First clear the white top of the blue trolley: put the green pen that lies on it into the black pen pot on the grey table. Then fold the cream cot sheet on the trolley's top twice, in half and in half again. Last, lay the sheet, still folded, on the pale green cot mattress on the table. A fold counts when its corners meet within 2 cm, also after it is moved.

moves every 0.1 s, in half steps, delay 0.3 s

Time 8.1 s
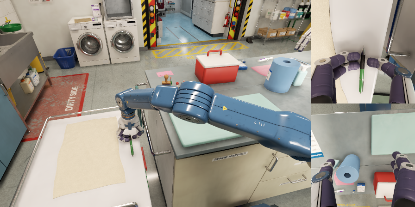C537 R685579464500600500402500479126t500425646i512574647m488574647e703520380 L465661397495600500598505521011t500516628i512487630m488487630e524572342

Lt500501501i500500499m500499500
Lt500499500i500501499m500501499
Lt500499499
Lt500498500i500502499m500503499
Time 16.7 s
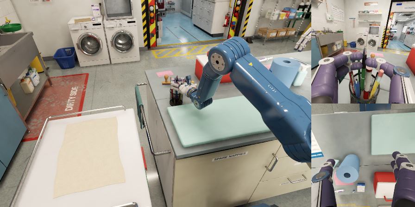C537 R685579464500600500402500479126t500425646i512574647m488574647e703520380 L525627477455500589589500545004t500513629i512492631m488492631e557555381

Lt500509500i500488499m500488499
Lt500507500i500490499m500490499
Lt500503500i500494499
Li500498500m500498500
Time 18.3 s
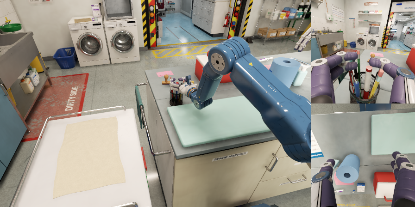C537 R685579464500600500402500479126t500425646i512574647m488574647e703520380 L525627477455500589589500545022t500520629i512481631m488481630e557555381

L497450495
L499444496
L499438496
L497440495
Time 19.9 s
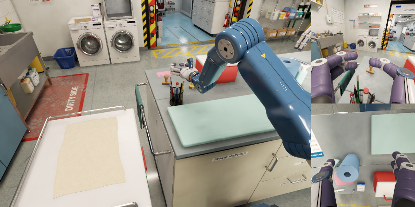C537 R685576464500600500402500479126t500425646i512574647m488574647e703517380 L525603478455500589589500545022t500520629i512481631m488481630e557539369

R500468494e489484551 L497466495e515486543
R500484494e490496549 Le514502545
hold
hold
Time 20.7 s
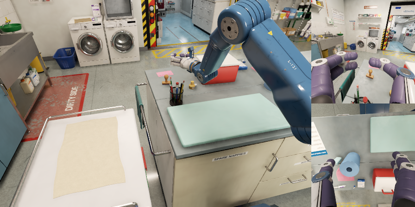C537 R685564464500600500402500479126t500425646i512574647m488574647e703504379 L525591478455500589589500545022t500520629i512481631m488481630e557527370

Lt500522515i500477515m500477515
Lt500538517i500457517m500457517
Lt500546510i500452510m500452510
Lt500534503m500466502
Lt500520498i500483498m500483498
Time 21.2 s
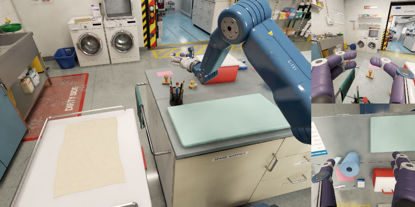C537 R685564464500600500402500479126t500425646i512574647m488574647e703504379 L525591477455500589589500545046t500532640i512469641m488469641e557527369

hold
Li500498499
L494498494500498500500t500496499i500505499m500505499
L474508489494490492500t500488500i500511500m500511500
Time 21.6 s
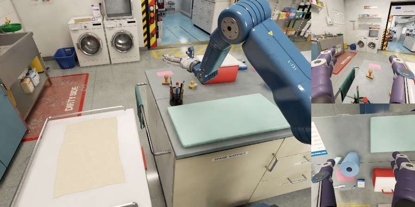C537 R685564464500600500402500479126t500425646i512574647m488574647e703504379 L525591478455500589589500545126t500572647i512428648m488428647e557527369

L449522483487482481500i500511500m500511500
L425538472482472466500t500490500i500511500m500511500
L415550465477466454500t500493500i500510500m500511500
L424556464479468444500t500494500i500510500m500511500
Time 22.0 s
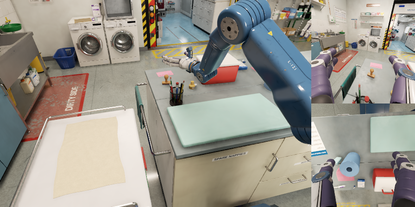C537 R685564464500600500402500479126t500425646i512574647m488574647e703504379 L522593477451505587587498549115t500567646i512434647m488434647e556527369

L444552466485474438500t500495500i500511500m500511500
L465542473493480434500t500494500i500511500m500511500
L483530482500484432500t500493500i500511500m500511500
L497514490508490433500t500492500i500511500m500511500
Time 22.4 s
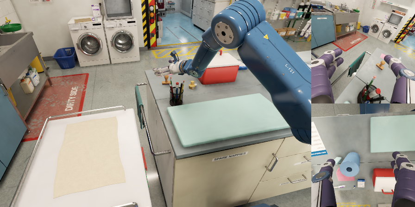C537 R685564464500600500402500479126t500425646i512574647m488574647e703504379 L506605471441536572570477568094t500558646i512446647m488447647e551528365

L508502501513496437500t500492500i500511500m500512500
L520494509514506452500t500492500i500512500m500511500
L527488513517514470500t500491499i500505499m500505499
L524484510515516482500t500491499i500505499m500504499
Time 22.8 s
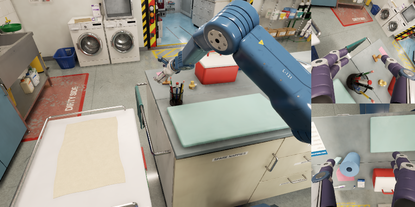C537 R685564464500600500402500479126t500425646i512574647m488574647e703504379 L504611469459559569544446572073t500550646i512459647m488460647e545529359

L520486505511514487500t500489500m500502500
L519490500508512488500t500498500i500504500m500504500
L521486501509514486500t500490499i500510499m500510499
L522476503511518485500t500496499i500502500m500503500
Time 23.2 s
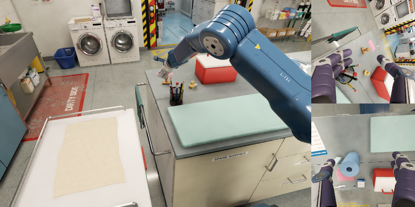C537 R685564464500600500402500479126t500425646i512574647m488574647e703504379 L508607474479558579537430561055t500539645i512467646m488468646e542531356

L506472500512528502500t500486497i500508498m500508498
L484472490509538529500t500500501i500495501m500495501
L465478478507544549500t500502501
L458482469505546554500i500494501
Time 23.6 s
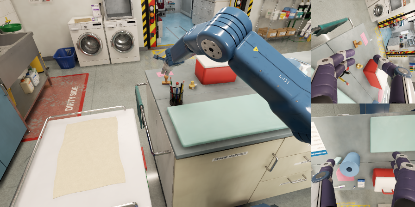C537 R685564464500600500402500479126t500425646i512574647m488574647e703504379 L513603477494553585538423551040t500531645i512473646m488474646e540532354

L454490461502546556500
L454498455500544557500
L452506448497544558500
L450512441495544558500
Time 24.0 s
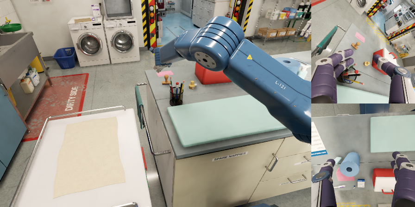C537 R685564464500600500402500479126t500425646i512574647m488574647e703504379 L507599473506549587576441528044t500531645i512469647m488470647e536536350

L445520431491544556500
L442526421488544555500
L439532412483546556500
L439536405480544552500
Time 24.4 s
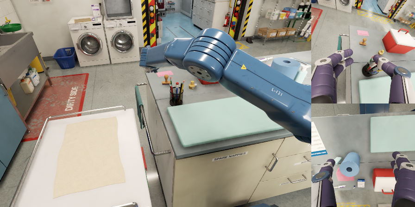C537 R685564464500600500402500479126t500425646i512574647m488574647e703504379 L497602464513555583598479498045t500532645i512469646m488469647e531541346

L438540397479542550500
L441540395476538545500
L442540392474536540500
L446538391474534533500
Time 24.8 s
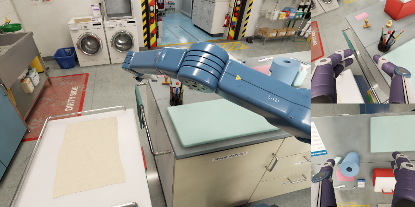C537 R685564464500600500402500479126t500425646i512574647m488574647e703504379 L484610447515569570592516465045t500532645i512469646m488469647e527547341

L451534390473532531500
L452532387469532528500
L455530383469530523500
L458530382470528521500
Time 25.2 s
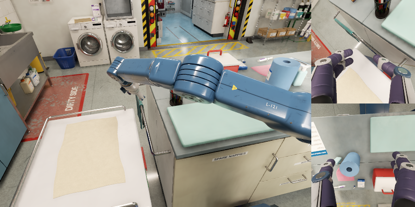C537 R685564464500600500402500479126t500425646i512574647m488574647e703504379 L471620426511584553572530437045t500532645i512469646m488469647e524552337

L463526380469526517500
L467520379468524514500
L471518380468524512500
L476516378467524510500
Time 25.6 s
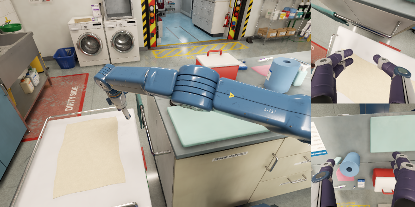C537 R685564464500600500402500479126t500425646i512574647m488574647e703504379 L458629400506595529548523415045t500532645i512469646m488469647e522558334

L482510390470520507500
L491506408475514504500
L500500439484508503500
hold
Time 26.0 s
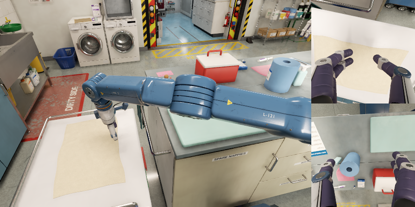C537 R685564464500600500402500479126t500425646i512574647m488574647e703504379 L451633380503600509533508406045t500532645i512469646m488469647e521561332

L513494486497500501500
hold
hold
L514506496501500504500
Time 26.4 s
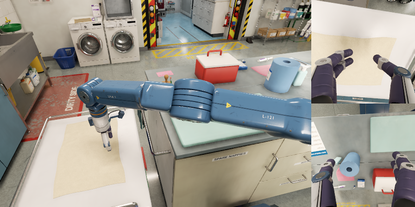C537 R685564464500600500402500479126t500425646i512574647m488574647e703504379 L449634370502600500528499404045t500532645i512469646m488469647e520563331

L510528508501502509500
L507548517502504513500
L507558523502504518500
L507558522502504518500
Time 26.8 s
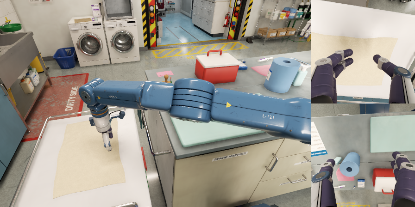C537 R685564464500600500402500479126t500425646i512574647m488574647e703504379 L449636372500600500527500404045t500532645i512469646m488469647e520563331

L507546511502504513500
L508532501504502508500
L510522495503500505500
L509516492
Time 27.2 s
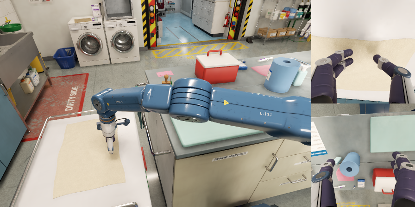C537 R685564464500600500402500479126t500425646i512574647m488574647e703504379 L447650378489599500524503403045t500532645i512469646m488469647e520565333

L510512491
L522506499
L539502511
L552500522
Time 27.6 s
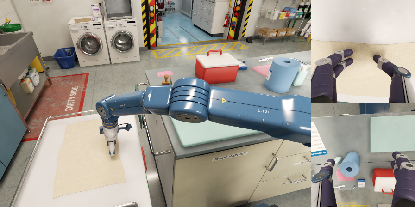C537 R685564464500600500402500479126t500425646i512574647m488574647e703504379 L447657380486599501523504403046t500532645i512469646m488469647e520567337

L555500525
L554500522
L552500520
L540488512
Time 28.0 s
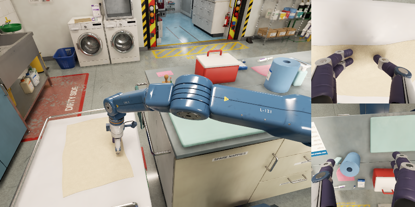C537 R685564464500600500402500479126t500425646i512574647m488574647e703504379 L453657385486599501523504403046t500532645i512469646m488469647e521565337

L522468497t500500501
L508448484498504493500
L501442473496510480500
L496442463493528477500
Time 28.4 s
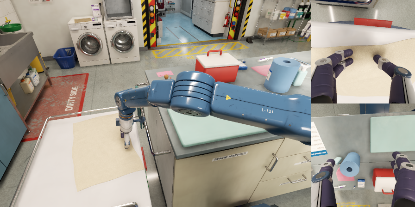C537 R685564465500600500402500479126t500425646i512574647m488574647e703505379 L461655392486599501523504403046t500532646i512469646m488469647e521561334

L490448448492550485500
L485458434490566492500t500500499
L484464423489572494500
L487468420489572494500
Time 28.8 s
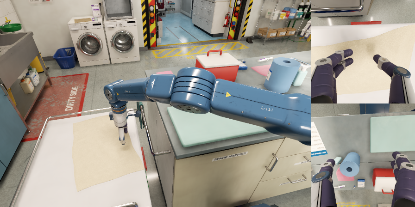C537 R685564464500600500402500479126t500425646i512574647m488574647e703504379 L458644387499600498501498400046t500532646i512469646m488469647e522560337

L490472418490574492500
L494474420491574490500
L498478419491572489500
L501482422491570489500
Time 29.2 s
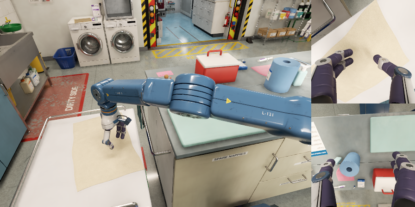C537 R685564464500600500402500479126t500425646i512574647m488574647e703504379 L454640375501600493456494410046t500532645i512469646m488469647e521561333

L504484421490570486500
L508486433492558487500
L512488447494544487500
L515490463496528492500
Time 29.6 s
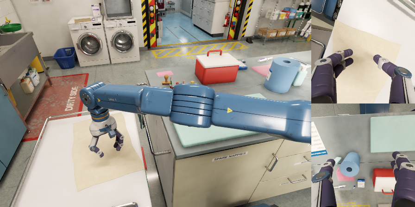C537 R685564464500600500402500479126t500425646i512574647m488574647e703504379 L451637360504599486416496446046t500532645i512469646m488469647e520564328

hold
L515494486
hold
hold
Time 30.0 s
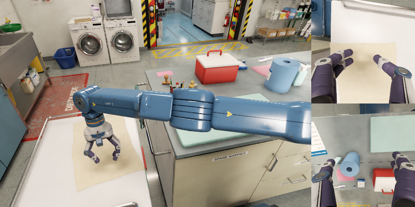C537 R685564464500600500402500479126t500425646i512574647m488574647e703504379 L450636352507598481404501472046t500532645i512469646m488469647e520566326

hold
hold
L518494489
L520494490
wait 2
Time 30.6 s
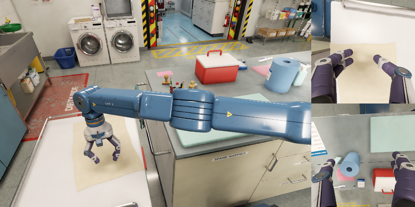C537 R685564464500600500402500479126t500425646i512574647m488574647e703504379 L451636353507598481404501472046t500532645i512469646m488469647e520566325

hold
L517520482505494497500
L518548477510490497500
L518564472512486496500
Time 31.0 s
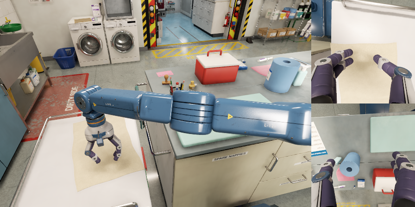C537 R685564464500600500402500479126t500425646i512574647m488574647e703504379 L451636353507598481404501472046t500532645i512469646m488469647e520566325

L520566473512486496500
L518548479509490499500
L518534485506494500500
L517522489
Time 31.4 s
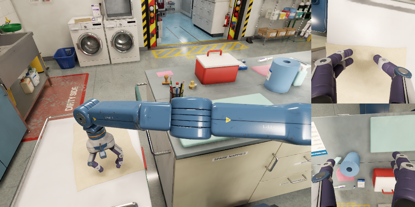C537 R685564464500600500402500479126t500425646i512574647m488574647e703504379 L452648350512599488407507465046t500532645i512469646m488469647e519570324

L514516490504500501500
L513506492
L515502492502500501500t500501501
hold
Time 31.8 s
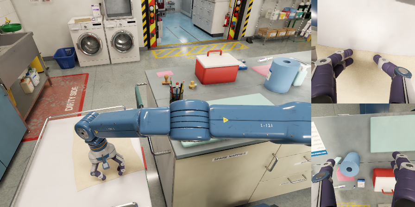C537 R685564464500600500402500479126t500425646i512574647m488574647e703504379 L452656349512599492408508462045t500532645i512469646m488469647e519574325

Lt500501502
Lt500502502
Lt500503502
Lt500497501i500505500m500506500
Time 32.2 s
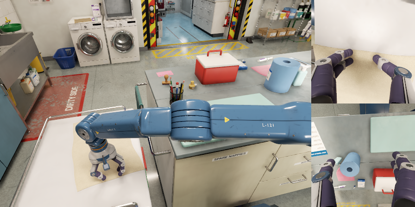C537 R685564464500600500402500479126t500425646i512574647m488574647e703504379 L452656349511599492408507461044t500530644i512469646m488469647e519574325

Lt500496501
Lt500496500
Lt500495500i500504500m500506500
Li500504500m500506500
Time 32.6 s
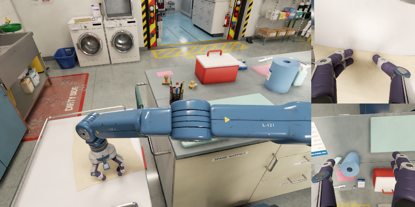C537 R685564464500600500402500479126t500425646i512574647m488574647e703504379 L452656349510599492408506461040t500529645i512472646m488473647e519574325

Li500504500
Lt500496500i500504500m500506499
Li500504500m500506499
Lt500496501i500504501m500505500
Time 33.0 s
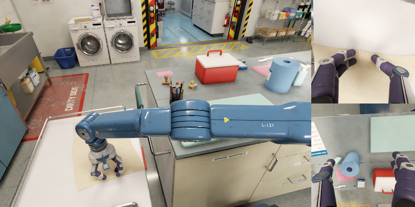C537 R685564464500600500402500479126t500425646i512574647m488574647e703504379 L452656349510599492408506461032t500527645i512476646m488478647e519574325

Lt500501500i500504500m500504500
Li500505500m500504500
Lt500502500i500506500m500505500
Li500505500
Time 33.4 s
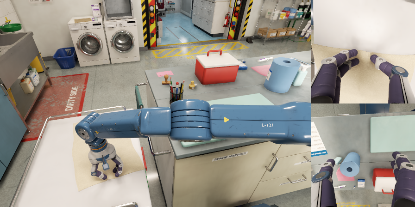C537 R685564464500600500402500479126t500425646i512574647m488574647e703504379 L452656349510599492408507462025t500525645i512481647m488485647e519574325

Lt500502501i500505500m500504500
Li500505500m500505500
Lt500502501i500505500m500505500
Li500505500m500505500
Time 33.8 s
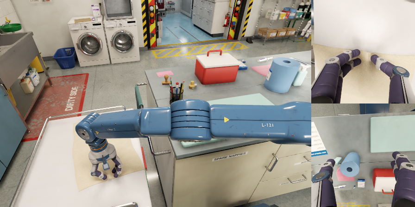C537 R685564464500600500402500479126t500425646i512574647m488574647e703504379 L452657349511599492408507462022t500526644i512486647m488489647e519574325

Lt500502501i500505500m500505500
Li500505500m500505500
Li500506500m500505500
Li500506500
